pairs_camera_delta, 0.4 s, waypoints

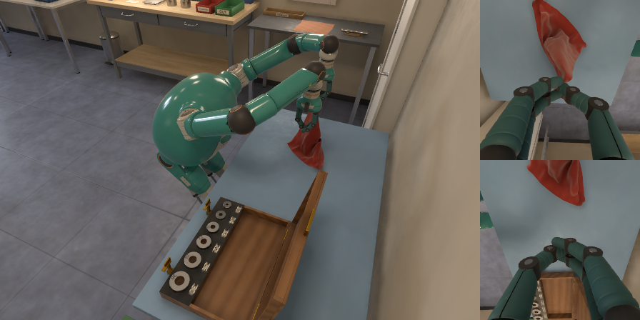R 252 -124 1148, 1 73 68, 91 28 -30, 0, tips 0 6 139, 12 -4 143, -12 -3 144. L 355 -282 1323, 0 75 67, -91 -27 30, 0, tips 0 5 145, 12 -3 146, -12 -4 146. Base. Camera 931, 0 -74 -67

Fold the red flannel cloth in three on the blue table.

R: position x=+1 y=+0 z=-1 rotation rx=-0.2 ry=+0.0 rz=-0.1 thumb thumb_x=+0 thumb_y=-15 thumb_z=+5 index index_x=+0 index_y=+11 index_z=+5 middle middle_x=+0 middle_y=+10 middle_z=+4 | L: position x=+1 y=-1 z=+0 rotation rx=+0.0 ry=+0.0 rz=+0.1 thumb thumb_x=+0 thumb_y=-31 thumb_z=-22 index index_x=+0 index_y=+25 index_z=-15 middle middle_x=+0 middle_y=+24 middle_z=-14 | base forward=+0 left=+0 turn_left=+0.0
